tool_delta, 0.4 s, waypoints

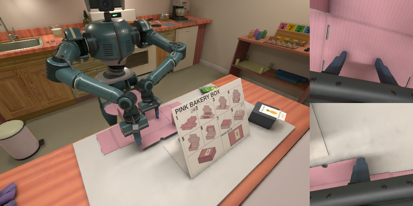R -79 547 415, 15 97 -21, -86 2 -52, 0. L -29 597 615, 11 98 -19, -85 0 -52, 70. Base. Camera 1426, -1 61 79, 100 1 0

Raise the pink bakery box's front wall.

R449500462500499500500 L497499510500499500501 B500500500
